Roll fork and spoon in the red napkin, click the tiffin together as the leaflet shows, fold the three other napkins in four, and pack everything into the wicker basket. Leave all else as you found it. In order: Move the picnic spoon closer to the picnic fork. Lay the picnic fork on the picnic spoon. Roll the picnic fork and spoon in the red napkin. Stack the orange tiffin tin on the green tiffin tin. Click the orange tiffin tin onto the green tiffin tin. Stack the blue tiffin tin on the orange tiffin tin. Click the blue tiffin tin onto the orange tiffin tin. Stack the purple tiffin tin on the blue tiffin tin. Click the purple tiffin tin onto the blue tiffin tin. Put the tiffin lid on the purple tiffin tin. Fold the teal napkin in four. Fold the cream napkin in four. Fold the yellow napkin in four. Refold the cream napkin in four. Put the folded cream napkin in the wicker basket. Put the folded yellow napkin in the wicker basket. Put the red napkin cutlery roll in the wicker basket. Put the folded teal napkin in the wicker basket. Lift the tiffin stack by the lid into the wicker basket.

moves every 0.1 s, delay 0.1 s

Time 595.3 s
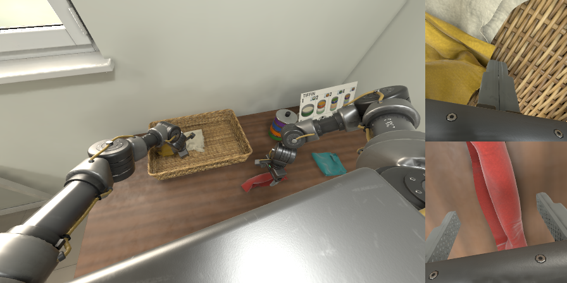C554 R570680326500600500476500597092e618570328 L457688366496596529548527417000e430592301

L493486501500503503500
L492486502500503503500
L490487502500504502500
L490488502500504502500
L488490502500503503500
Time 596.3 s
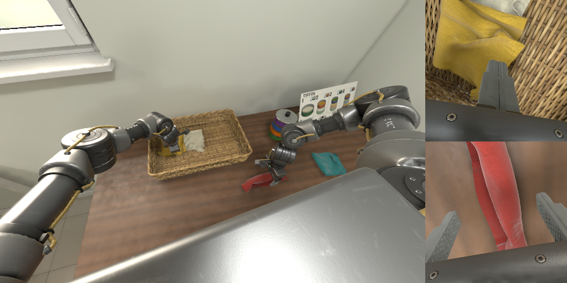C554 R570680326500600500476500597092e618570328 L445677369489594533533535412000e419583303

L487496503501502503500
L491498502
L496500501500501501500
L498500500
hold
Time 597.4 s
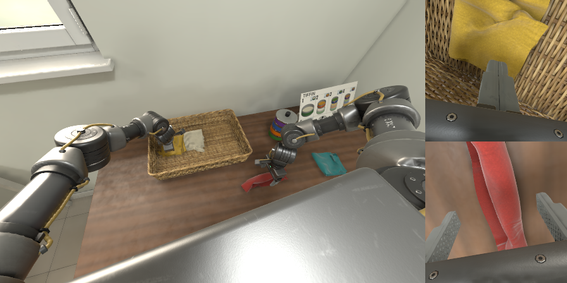C554 R570679326500600500476500597092e618570328 L437676371483592536525539411000e417581303

L484503505500503507500
L485504504500503507500
L484505504501503507500
L482507505501503507500
L482508505501502506500
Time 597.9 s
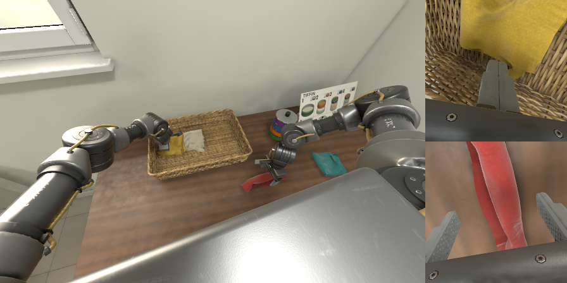C554 R570679325500600500476500597092e618570328 L429678374474589538515543411000e419582303

L483509504502501506500
L484511504502500506500
L486513502502500506500
L489515501502501506500
L493518500
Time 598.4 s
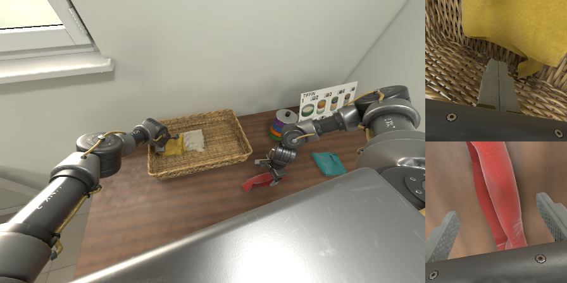C554 R570679325500600500476500597092e618570328 L420683376465584541508546412000e423588302

L497519498
L500515494499499500500
L502510490497499500500
L504505485497499499500
L506502481497499499500
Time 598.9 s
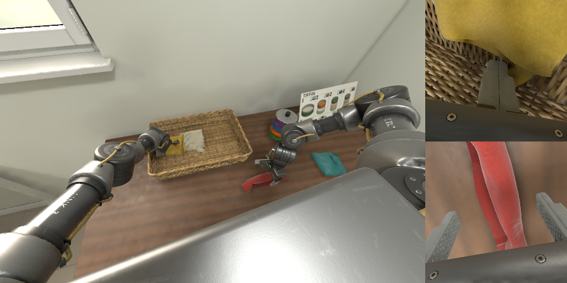C554 R570679325500600500476500597092e618570328 L418692374462584540507545411000e430595299

L506500480496499499500
L507500480495499499500e492493502
L509500480495498499500e495494502
L510499481495498499500e496495502
L511495484495498499500
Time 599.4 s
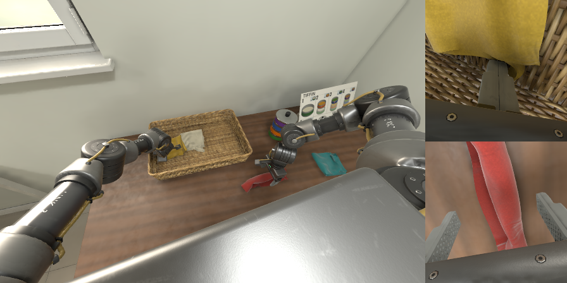C554 R570679326500600500476500597092e618570328 L422692364463587533510539408000e423592300

L510491487496498499500
L508486490497499499500
L505482494
L504481497499500500500
L503481499
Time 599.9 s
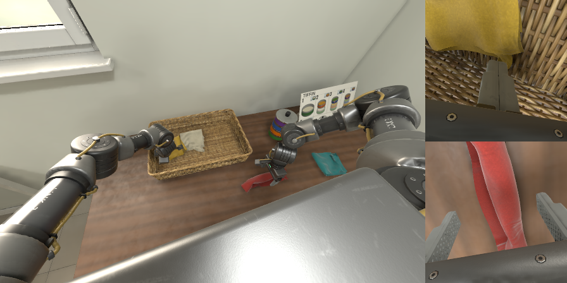C554 R570679326500600500476500597092e618570328 L427686357464589527512533406000e419587302

L501484500
L500489500
L499494500
hold
hold
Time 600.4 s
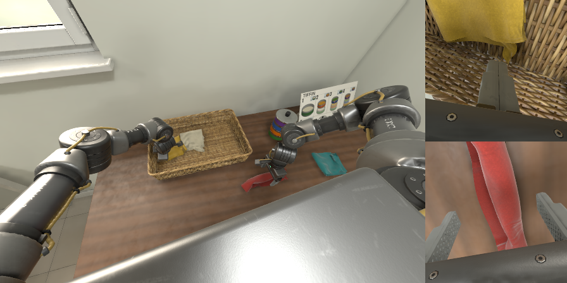C554 R570679326500600500476500597092e618570328 L427679357463589526512533406000e417583303

hold
L502487499500500498540
L502473498501500496500
L502461495502500494500
L503456491502499493500e471471499
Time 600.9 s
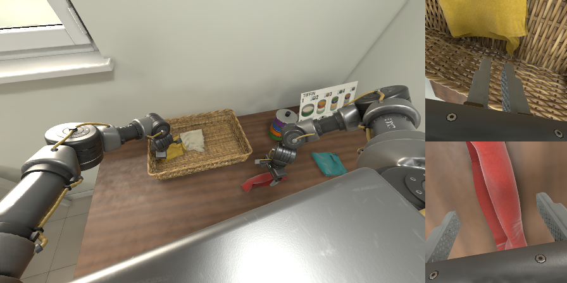C554 R570679325500600500476500597092e618570328 L428671356467590527513533407022e413579303

L503459486503494491500e471465498
L501469479504490490500e473468496
L498477471504487490500e473467494
L494481464504485490500e470473490
L492487458504485489500e467482485
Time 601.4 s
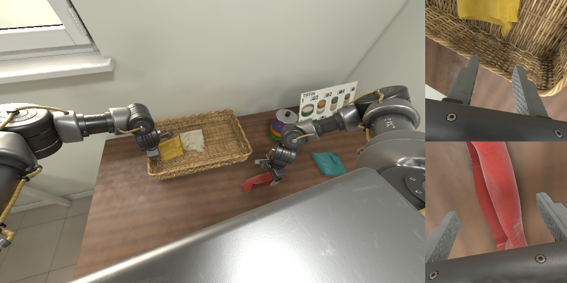C554 R570680325500600500476500597092e618570328 L428653345478593530533536413040e397562301

L492492456504485489500e471486484
L493496456503484490500e475490486
L494499457502484491500e478498486
L495501456502484491500e479503485
L494501454502484491500e481502485
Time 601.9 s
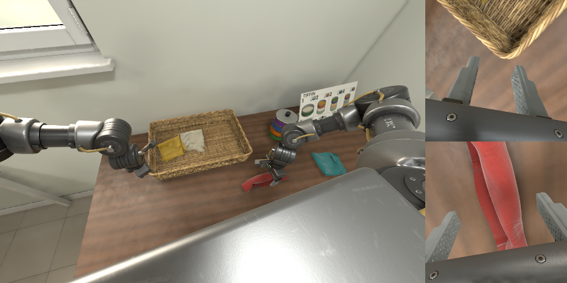C554 R570679326500600500476500597092e618570328 L425650322486594532563533429040e382556294

L494501452502484492500e487496491
L494500452502484492500e490495494
L496500461502487493500e492499495
L497500472501491495500
L498499486
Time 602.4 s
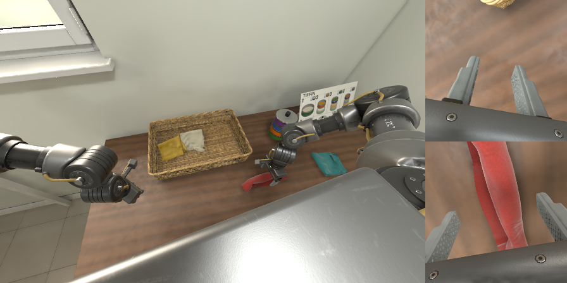C554 R570679326500600500476500597092e618570329 L422650299492594533583525450040e375556288

L499501495500499499500
hold
hold
R499504501
R498510503
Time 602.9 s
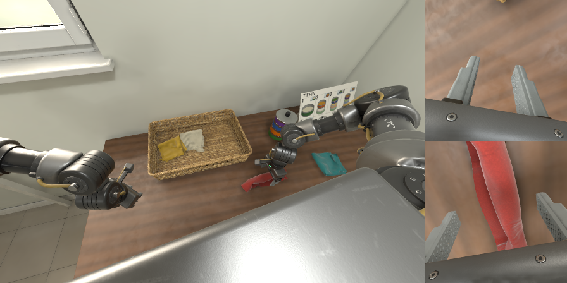C554 R570680326500600500476500597092e618571329 L421650297492594533585524452040e374556287

R498514505
R497517506
R498518504
R499518501
R500519500
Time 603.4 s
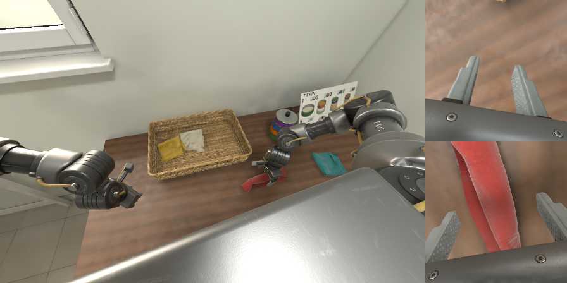C554 R569688328500600500476500597092e615575329 L421650297492594533585524452040e374556287

R500518500
R500515500
R500511500
hold
hold
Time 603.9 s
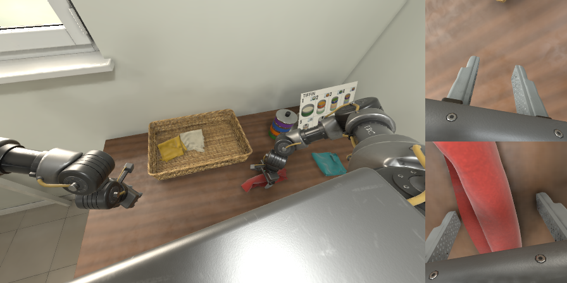C554 R569696328500600500476500597092e612581329 L421650297492594533585524452040e374556287

hold
R500500500
R500500500500500500496
hold
R500500500500500500496
R500500500500500500496
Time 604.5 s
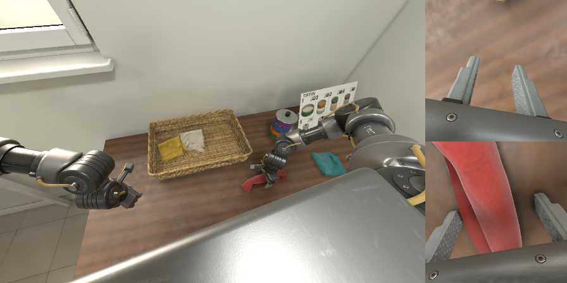C554 R569696328500600500476500597085e612581329 L421650297492594533585524452040e374556287

R500500499500500500496
R500500500500500500496
R500500500500500500496
R500500500500500500496
R500499500500500500496
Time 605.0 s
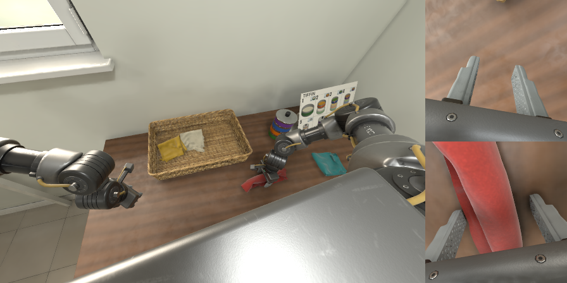C554 R569696328500600500476500597076e612581329 L421650297492594533585524452040e374556287

R500499500500500500496
R500500500500500500496
R500500500500500500496
R500500500500500500496
R500500500500500500496
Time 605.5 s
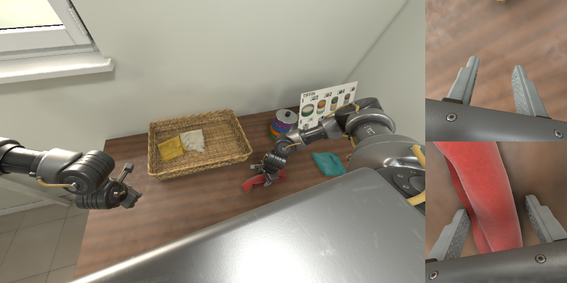C554 R569696328500600500476500597065e612581329 L421650297492594533585524452040e374556287

R500500500500500500496
R500500500500500500496
R500500500500500500496
R500500499500500500496
R500500499500500500496
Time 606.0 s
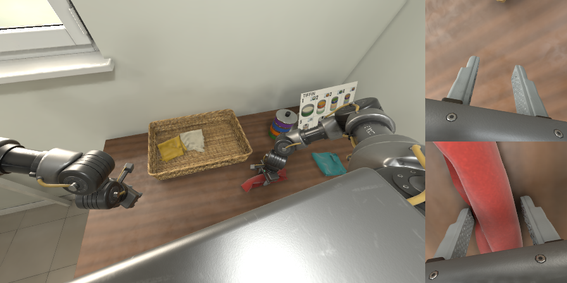C554 R569696328500600500476500597056e612581329 L421650297492594533585524452040e374556287

R500500500500500500496
R500499500500500500496
R500499500500500500496
R500500500500500500496
R500500500500500500496
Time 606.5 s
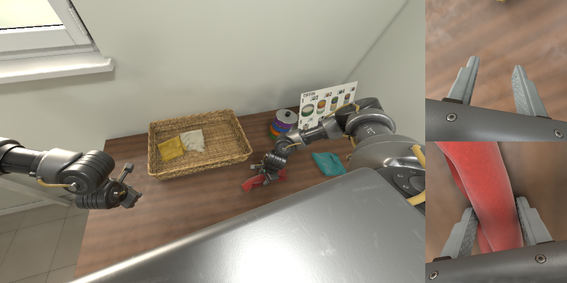C554 R569696328500600500476500597045e612581329 L421650297492594533585524452040e374556287

R500500500500500500496e497498503
R500500500500500500496
R499500500500500500496
R500500500500500500496
R500500500500500500496
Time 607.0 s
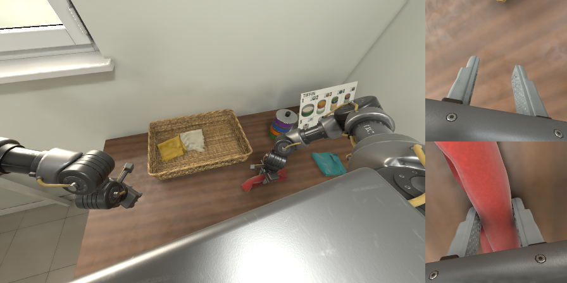C554 R569696328500600500476500597036e612580330 L421650297492594533585524452040e374556287

R500500500500500500496
R500500500500500500496
R500500500500500500496
R500500500500500500496
R500500500500500500496
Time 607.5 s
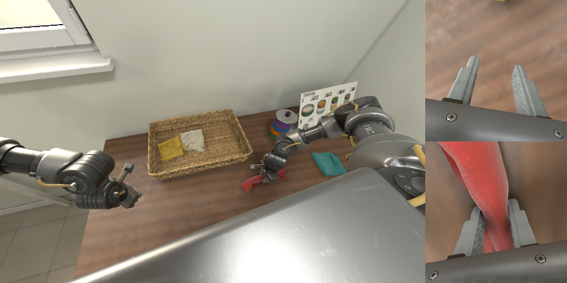C554 R569696328500600499476500597025e612580330 L421650297492594533585524452040e374556287

R500500500500500500496
R500500500500500500496
R500500500500500500496
R500500500500500500496
R500500500500500500496
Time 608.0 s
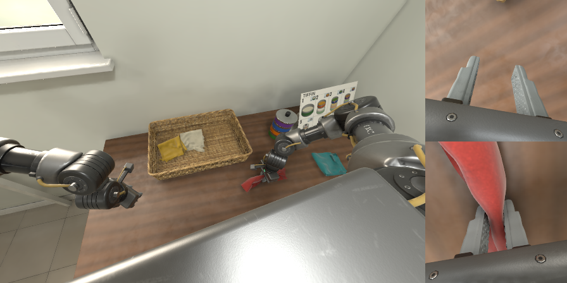C554 R569696328500600499476501597016e612580330 L421650297492594533585524452040e374556287

R500500500500500500496
R500500500500500500496
hold
R500500499500500500497
hold
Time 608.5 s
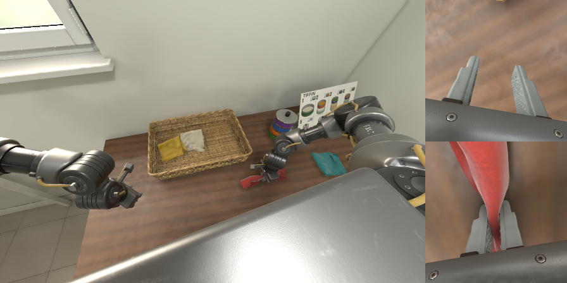C554 R569696328500600499476501597008e612580330 L421650297492594533585524452040e374556287

hold
hold
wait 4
R500497500
R500494500
R499491501
